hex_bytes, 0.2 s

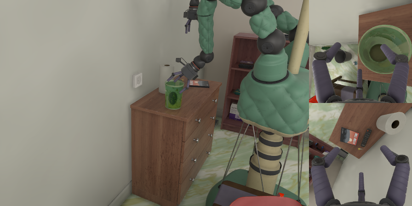R 262 232 1801, 0 100 0, -73 0 -69, 102. L 124 471 1387, -68 73 9, 10 -3 99, 101. Camera 627, 1 39 92, 100 -3 0

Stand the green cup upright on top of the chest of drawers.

8008008008008008000018F880B649800800800000
